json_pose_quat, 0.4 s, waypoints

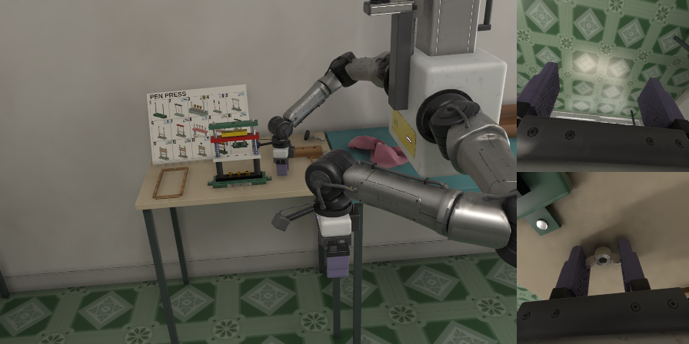R 389 -503 778, 0 0 -100, -20 -98 0, 37. L 340 420 1049, 0 0 -100, 0 -100 0, 94. Base. Camera 457 1200 1628, 1 -89 -45, -100 2 -8
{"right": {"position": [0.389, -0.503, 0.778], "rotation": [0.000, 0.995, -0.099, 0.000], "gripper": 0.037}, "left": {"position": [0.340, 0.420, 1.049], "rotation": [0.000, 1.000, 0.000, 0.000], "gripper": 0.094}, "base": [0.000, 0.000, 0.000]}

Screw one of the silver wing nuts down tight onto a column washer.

{"right": {"position": [0.389, -0.503, 0.845], "gripper": 0.000}}
